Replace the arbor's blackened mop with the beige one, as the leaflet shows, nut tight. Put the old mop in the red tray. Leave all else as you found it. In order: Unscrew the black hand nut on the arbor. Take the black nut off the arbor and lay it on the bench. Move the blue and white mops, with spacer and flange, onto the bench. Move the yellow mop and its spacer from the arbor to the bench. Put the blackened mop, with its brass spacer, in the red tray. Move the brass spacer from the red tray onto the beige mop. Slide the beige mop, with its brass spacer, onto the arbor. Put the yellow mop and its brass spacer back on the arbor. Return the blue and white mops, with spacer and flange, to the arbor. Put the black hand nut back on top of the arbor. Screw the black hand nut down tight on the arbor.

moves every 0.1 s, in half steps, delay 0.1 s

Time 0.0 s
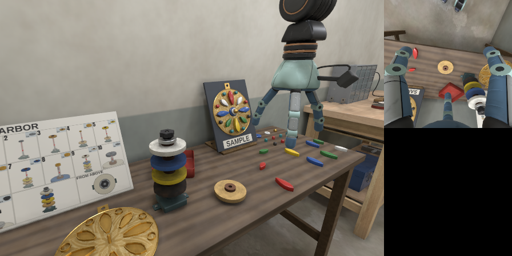C520 R554538353500600500401500483142t500418647i571541647m429541647e596440285

hold
B504500504
B514500513
B528501525
B541502537
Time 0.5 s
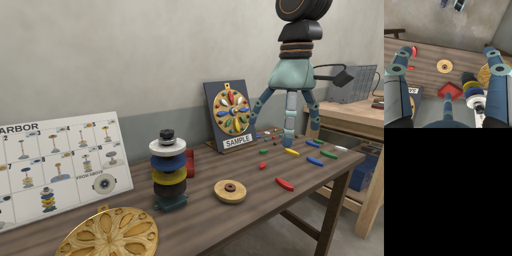C520 R551538354500600500402500481142t500418647i571541647m429541647e595440287

B551503546
B556504551
B561505555
B560505554
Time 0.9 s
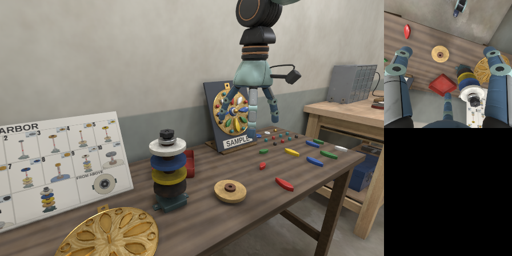C520 R532538368500600500406500467142t500418647i571541647m429541647e587440306

B555504550
B548503545
B538502536
B527502525
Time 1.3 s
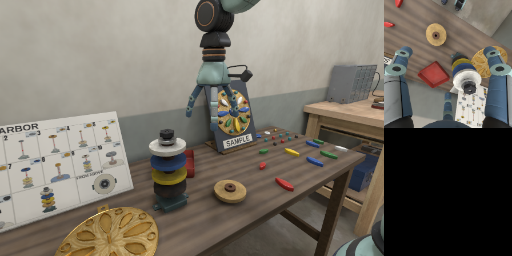C520 R511538380500600500412500453142t500418647i571541647m429541647e574440327

B513501513
hold
hold
hold
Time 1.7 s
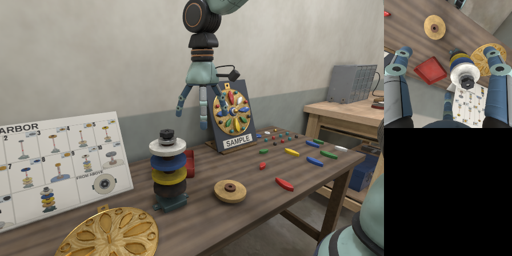C520 R506538381500600500413500450142t500418647i571541647m429541647e569440333

hold
hold
hold
hold
